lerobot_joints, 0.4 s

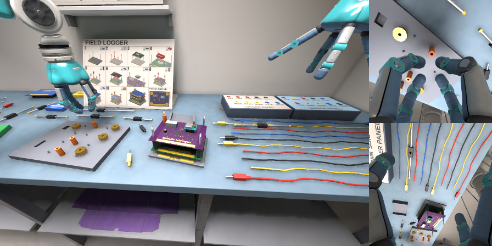R joints 80 71 -73 99 -77 82 80, 469 -302 205, -1 13 -99, -81 58 9, 116, tips 0 -65 123, 95 0 110, 0 65 123, -96 0 108. L joints 82 60 -93 90 -84 69 30, 502 305 94, 0 1 -100, 97 -25 0, 24, tips 0 18 123, 19 0 123, 0 -19 123, -19 0 124. Torso joints 505. Base. Head 0 34. Camera 165 0 266, 82 0 -57, 0 -100 0
{"right_j1.pos": 80.0, "right_j2.pos": 71.4, "right_j3.pos": -73.4, "right_j4.pos": 99.3, "right_j5.pos": -76.6, "right_j6.pos": 82.1, "right_j7.pos": 80.2, "right_grip.pos": 92, "right_thumb_x.pos": 0.0, "right_thumb_y.pos": -64.7, "right_thumb_z.pos": 123.3, "right_index_x.pos": 94.7, "right_index_y.pos": 0.0, "right_index_z.pos": 110.0, "right_middle_x.pos": 0.0, "right_middle_y.pos": 65.0, "right_middle_z.pos": 123.3, "right_ring_x.pos": -96.4, "right_ring_y.pos": 0.0, "right_ring_z.pos": 108.4, "left_j1.pos": 81.9, "left_j2.pos": 60.2, "left_j3.pos": -92.6, "left_j4.pos": 89.7, "left_j5.pos": -84.2, "left_j6.pos": 69.4, "left_j7.pos": 29.7, "left_grip.pos": 19, "left_thumb_x.pos": 0.0, "left_thumb_y.pos": 18.3, "left_thumb_z.pos": 123.1, "left_index_x.pos": 18.5, "left_index_y.pos": 0.0, "left_index_z.pos": 123.2, "left_middle_x.pos": 0.0, "left_middle_y.pos": -18.7, "left_middle_z.pos": 123.5, "left_ring_x.pos": -18.9, "left_ring_y.pos": 0.0, "left_ring_z.pos": 123.7, "t1.pos": 504.6, "forward.pos": 0.0, "left.pos": 0.0, "turn_left.pos": 0.0, "pan.pos": 0.1, "tilt.pos": 34.4}

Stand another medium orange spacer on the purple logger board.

{"right_j1.pos": 80.0, "right_j2.pos": 71.4, "right_j3.pos": -73.4, "right_j4.pos": 99.4, "right_j5.pos": -76.6, "right_j6.pos": 82.1, "right_j7.pos": 80.2, "right_grip.pos": 92, "right_thumb_x.pos": 0.0, "right_thumb_y.pos": -64.9, "right_thumb_z.pos": 123.2, "right_index_x.pos": 96.8, "right_index_y.pos": 0.0, "right_index_z.pos": 107.9, "right_middle_x.pos": 0.0, "right_middle_y.pos": 65.4, "right_middle_z.pos": 123.1, "right_ring_x.pos": -96.5, "right_ring_y.pos": 0.0, "right_ring_z.pos": 108.6, "left_j1.pos": 81.5, "left_j2.pos": 60.0, "left_j3.pos": -92.8, "left_j4.pos": 89.5, "left_j5.pos": -84.6, "left_j6.pos": 69.0, "left_j7.pos": 29.8, "left_grip.pos": 19, "left_thumb_x.pos": 0.0, "left_thumb_y.pos": 18.4, "left_thumb_z.pos": 123.1, "left_index_x.pos": 18.6, "left_index_y.pos": 0.0, "left_index_z.pos": 123.2, "left_middle_x.pos": 0.0, "left_middle_y.pos": -18.9, "left_middle_z.pos": 123.5, "left_ring_x.pos": -19.0, "left_ring_y.pos": 0.0, "left_ring_z.pos": 123.6, "t1.pos": 504.6, "forward.pos": 0.0, "left.pos": 0.0, "turn_left.pos": 0.0, "pan.pos": 0.2, "tilt.pos": 34.4}
